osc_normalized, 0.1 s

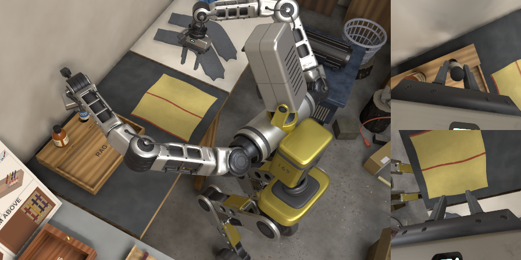R 460 -1 953, -8 28 -96, 96 27 0, 45. L 577 412 938, 36 -13 -92, -34 -94 0, 33. Base. Camera -266 809 2052, 37 -45 -82, -71 -70 6

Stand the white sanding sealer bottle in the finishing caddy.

[0.000, 0.000, 0.000, 0.000, 0.000, 0.000, 0.18, 0.004, 0.000, -0.005, 0.000, 0.000, 0.000, 0.58, 0.000, 0.000, 0.000]
